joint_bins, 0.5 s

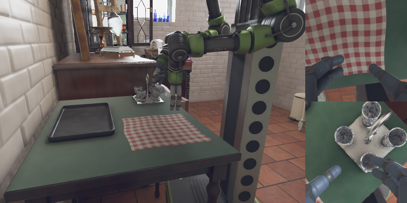R joints -33 -34 123 12 -47 135, 308 -98 115, 28 -13 -95, -41 -91 0, 53, tips 0 -35 145, 12 35 146, -12 35 146. L joints -4 -32 117 40 -85 88, 248 142 74, 0 1 -100, -3 -100 -1, 43, tips 0 31 145, 12 -29 147, -12 -30 147. Torso joints 724. Base. Camera 365 911 320, -4 -96 -29, -100 4 0

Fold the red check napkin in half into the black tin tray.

122 200 77 161 83 111 109 128 128 128 128 128 128 128 128 128 128 128 128 128 128 128 89 128 128 128 128 128 128 128 128 128 128 128 128 128
